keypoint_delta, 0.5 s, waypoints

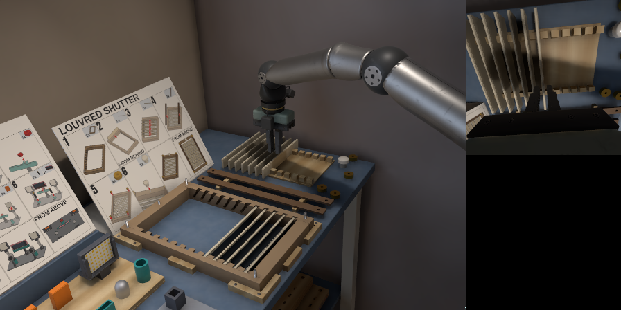R 78 587 1192, 0 100 0, 83 0 -55, 14. Base. Camera 1459, -3 45 89, 100 8 0

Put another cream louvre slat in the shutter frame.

R504508507500500501500500501
